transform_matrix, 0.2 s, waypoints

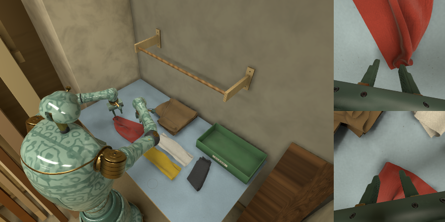R 554 -54 68, 7 -1 -100, -81 -58 -5, 43. L 552 183 69, 7 1 -100, -81 59 -5, 43. Base. Camera -230 -671 1158, 62 34 -70, 45 -89 -2
right matrix: 0.580 -0.812 0.071 0.554 -0.813 -0.582 -0.010 -0.054 0.049 -0.052 -0.997 0.068; gripper: 0.043
left matrix: -0.584 -0.809 0.073 0.552 -0.810 0.586 0.014 0.183 -0.054 -0.051 -0.997 0.069; gripper: 0.043
base: 0.000 0.000 0.000

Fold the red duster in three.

right matrix: 0.445 -0.893 0.066 0.556 -0.895 -0.447 -0.010 -0.050 0.039 -0.054 -0.998 0.067
left matrix: -0.450 -0.890 0.068 0.553 -0.892 0.452 0.017 0.179 -0.046 -0.053 -0.998 0.069
